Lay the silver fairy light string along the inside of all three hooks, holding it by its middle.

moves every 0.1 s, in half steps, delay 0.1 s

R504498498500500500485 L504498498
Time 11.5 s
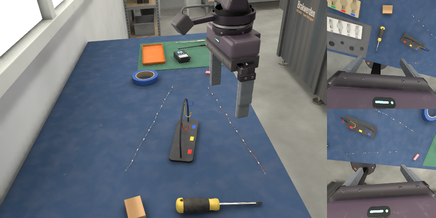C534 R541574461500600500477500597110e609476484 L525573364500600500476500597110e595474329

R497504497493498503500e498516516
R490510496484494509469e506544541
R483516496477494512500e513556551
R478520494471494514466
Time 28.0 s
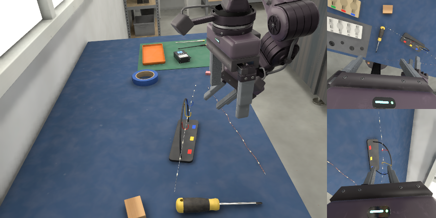C534 R526604412436575519425434507041e549507450 L525573364500600500476500597110e595474329

R504496500500500500540
R503500501500500500540
hold
hold
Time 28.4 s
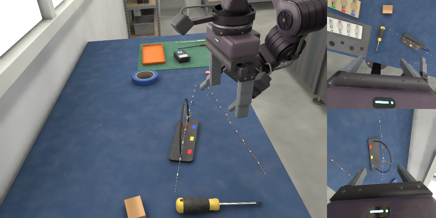C534 R527602412437575520425434507098e550504448 L525573364501600500476500597110e595474329

hold
hold
hold
hold
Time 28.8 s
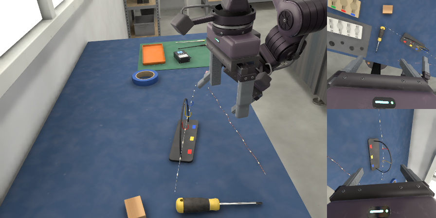C534 R527602411437575520425434507110e550504448 L525573364500600500476500597110e595474329

hold
hold
hold
hold
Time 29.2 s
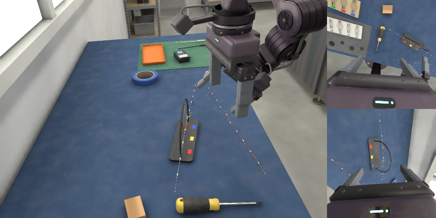C534 R527602412437575520425434507110e550504448 L525573364500600500476500597110e595474329

hold
hold
hold
hold
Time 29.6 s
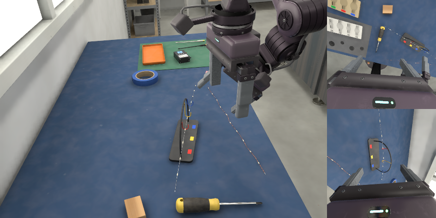C534 R527602412437575520425434507110e550504448 L525573364500600500476500597110e595474329

done
